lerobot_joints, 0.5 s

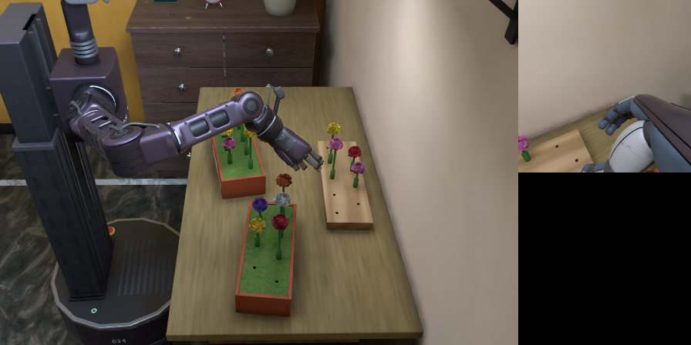R joints 128 63 -118 93 -109 62 -78, 597 -349 216, 46 34 -82, 56 -83 -2, 44, tips 13 11 104, 20 67 105, 6 68 105, -8 34 56, -18 33 50. Torso joints 522. Base. Camera 402 -1257 965, 6 76 -65, 100 -8 0
{"j1.pos": 128.1, "j2.pos": 62.6, "j3.pos": -118.1, "j4.pos": 92.8, "j5.pos": -109.3, "j6.pos": 62.4, "j7.pos": -77.8, "grip.pos": 55, "thumb_x.pos": 12.9, "thumb_y.pos": 11.0, "thumb_z.pos": 104.4, "index_x.pos": 19.8, "index_y.pos": 67.2, "index_z.pos": 105.0, "middle_x.pos": 5.8, "middle_y.pos": 68.0, "middle_z.pos": 104.7, "ring_x.pos": -8.1, "ring_y.pos": 34.1, "ring_z.pos": 55.6, "little_x.pos": -17.5, "little_y.pos": 33.2, "little_z.pos": 49.5, "t1.pos": 522.1, "forward.pos": 0.0, "left.pos": 0.0, "turn_left.pos": 0.0}

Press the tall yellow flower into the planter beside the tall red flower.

{"j1.pos": 121.7, "j2.pos": 43.0, "j3.pos": -117.1, "j4.pos": 85.9, "j5.pos": -110.9, "j6.pos": 63.0, "j7.pos": -63.4, "grip.pos": 55, "thumb_x.pos": 12.7, "thumb_y.pos": 11.1, "thumb_z.pos": 104.4, "index_x.pos": 19.7, "index_y.pos": 67.3, "index_z.pos": 105.0, "middle_x.pos": 5.8, "middle_y.pos": 68.4, "middle_z.pos": 105.1, "ring_x.pos": -8.1, "ring_y.pos": 34.1, "ring_z.pos": 54.9, "little_x.pos": -17.9, "little_y.pos": 33.2, "little_z.pos": 49.0, "t1.pos": 522.4, "forward.pos": -0.1, "left.pos": -0.2, "turn_left.pos": 0.0}
